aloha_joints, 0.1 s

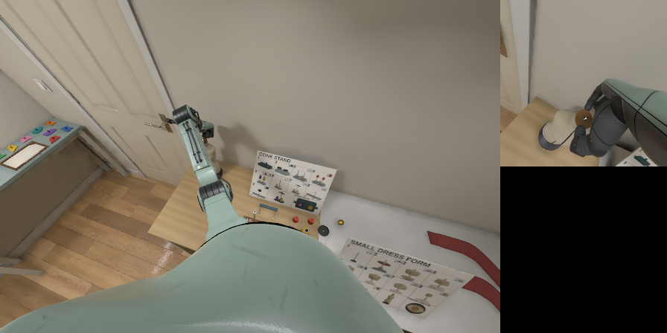R joints -36 42 71 -20 -90 42, 686 387 312, -11 5 -99, 98 -15 -12, 23, tips 23 27 130, 23 84 130, 8 54 76, -14 52 68. Torso joints 772. Base. Head 12 54. Camera 101 15 983, 57 12 -81, 20 -98 0
[-0.634, 0.740, 1.240, -0.343, -1.571, 0.733, 0.20, 0.023, 0.027, 0.130, 0.023, 0.084, 0.130, 0.008, 0.054, 0.076, -0.014, 0.052, 0.068, 0.772, 0.000, 0.000, 0.000, 0.201, 0.948]

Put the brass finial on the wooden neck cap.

[-0.634, 0.740, 1.239, -0.343, -1.570, 0.733, 0.24, 0.023, 0.024, 0.130, 0.022, 0.088, 0.130, 0.008, 0.054, 0.083, -0.014, 0.048, 0.075, 0.772, 0.000, 0.000, 0.000, 0.202, 0.948]
